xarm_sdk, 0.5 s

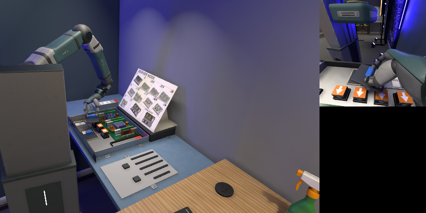R 212 -276 953, -64 6 -77, 9 100 0, 17, tips 15 25 124, 14 70 125, 7 45 63. Base. Camera -967 -57 1548, 80 -45 -40, -46 -88 9
arm.set_servo_cartesian([211.9, -276.0, 953.3, 179.8, -40.0, 175.2])
arm.set_gripper_position(151)
arm.move_thumb(15.3, 25.2, 124.1)
arm.move_index(14.5, 69.7, 124.8)
arm.move_middle(6.6, 44.7, 62.9)
base.move(0.0, 0.0, 0.0)

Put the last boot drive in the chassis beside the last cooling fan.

arm.set_servo_cartesian([286.0, -229.7, 911.3, 179.0, -42.9, 189.7])
arm.set_gripper_position(15)
arm.move_thumb(16.9, 50.0, 116.3)
arm.move_index(19.0, 45.9, 117.0)
arm.move_middle(6.6, 44.0, 63.5)
base.move(0.1, 0.0, 0.0)
